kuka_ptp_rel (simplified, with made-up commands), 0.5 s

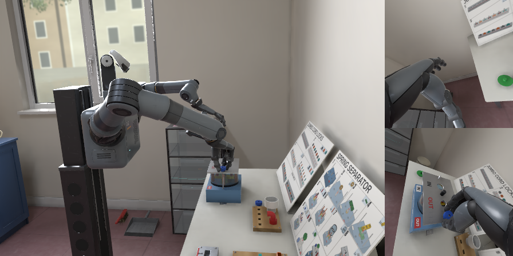R joints 117 80 -127 113 -59 26 164, 509 -115 149, 0 1 -100, 67 74 1, 19, tips 16 28 123, 25 63 124, 6 64 125, -14 43 56. L joints 124 119 -116 127 -103 67 -131, 461 329 213, 0 0 -100, -96 -28 -1, 96, tips 17 32 109, 31 -126 110, 6 -127 111, -20 -126 107. Torso joints 581. Base. Camera 479 -1294 573, -7 97 -22, 100 6 -5

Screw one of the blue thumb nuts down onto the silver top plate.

R: PTP_REL {A1 -2.03, A2 0.47, A3 1.89, A4 -0.49, A5 2.12, A6 0.93, A7 -4.62}
R: GRIP(23.6)
R: SET_thumb({thumb_x -0.2, thumb_y -12.3, thumb_z 1.6})
R: SET_index({index_x 0.1, index_y 6.2, index_z 0.3})
R: SET_middle({middle_x 0.0, middle_y 8.9, middle_z 1.7})
